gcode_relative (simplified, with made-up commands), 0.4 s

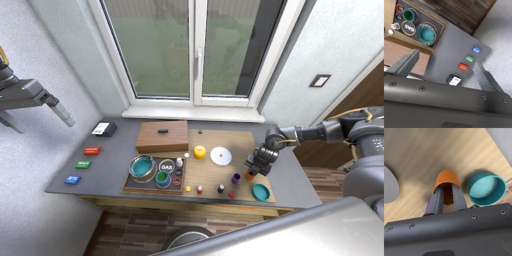R 365 -411 81, 0 0 -100, -78 -63 0, 19. L 470 330 521, 0 0 -100, 0 100 0, 110. Base. Camera 129 -18 776, 68 -15 -72, -22 -98 0

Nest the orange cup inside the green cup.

T1 G91 G1 X7.8 Y46.7 Z64.2 A0.0 B0.0 C0.0 S21.3
